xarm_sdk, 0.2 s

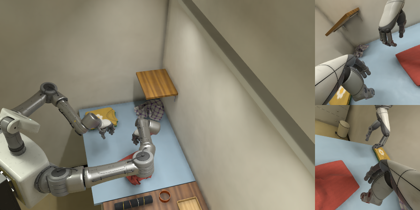R 689 -217 929, 9 -11 -99, -6 99 -12, 35, tips 14 25 134, 25 76 135, 7 76 135, -12 78 131. L 597 -21 949, 1 0 -100, -100 4 -1, 40, tips 14 -23 134, 25 -79 136, 6 -79 136, -11 -79 131. Base. Camera -293 -977 2435, 61 41 -68, 61 -79 7
right.set_servo_cartesian([689.3, -217.0, 928.8, -173.3, 4.8, -176.0])
right.set_gripper_position(291)
right.move_thumb(14.3, 24.7, 134.3)
right.move_index(24.8, 76.2, 135.1)
right.move_middle(6.7, 76.4, 135.4)
right.move_ring(-11.7, 77.7, 131.4)
left.set_servo_cartesian([597.5, -20.6, 948.6, -179.7, -0.2, -92.5])
left.set_gripper_position(324)
left.move_thumb(14.0, -22.9, 134.2)
left.move_index(25.0, -78.7, 135.6)
left.move_middle(6.5, -78.7, 135.7)
left.move_ring(-11.4, -79.0, 131.1)
base.move(0.0, 0.0, 0.0)

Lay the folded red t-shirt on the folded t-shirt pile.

right.set_servo_cartesian([682.2, -209.9, 932.4, -175.0, 0.3, -179.1])
right.move_thumb(14.7, 25.2, 134.4)
right.move_index(24.8, 75.6, 135.1)
right.move_middle(6.7, 75.7, 135.3)
right.move_ring(-11.7, 77.1, 131.3)
left.set_servo_cartesian([597.5, -20.8, 948.6, -179.7, -0.2, -92.5])
left.set_gripper_position(322)
left.move_thumb(14.1, -22.7, 134.3)
left.move_index(25.0, -78.7, 135.5)
left.move_middle(6.5, -78.8, 135.7)
